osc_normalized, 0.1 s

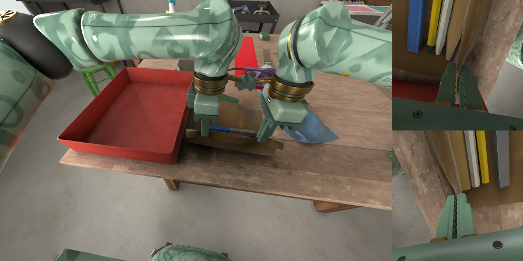R 472 -133 81, -15 0 -99, 99 0 -15, 2. L 474 16 82, -12 0 -99, -99 1 12, 7. Base. Head 8 52. Camera 248 10 365, 61 9 -79, 14 -99 0

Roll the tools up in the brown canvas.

[0.026, 0.001, 0.015, -0.001, 0.005, 0.000, 1.00, 0.027, 0.000, 0.013, 0.005, 0.014, 0.000, 0.89, 0.000, 0.000, 0.000, 0.000, 0.000]
